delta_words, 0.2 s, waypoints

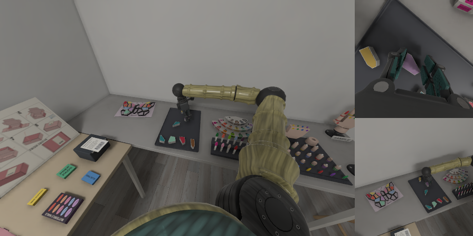R 80 552 712, 31 95 5, 17 0 -99, 47. Base. Head -39 39. Camera 1390, 0 62 78, 100 0 0

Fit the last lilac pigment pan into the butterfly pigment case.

R left 1 up 7 away 1 tipaway 0 close 8 B500500500 E500500
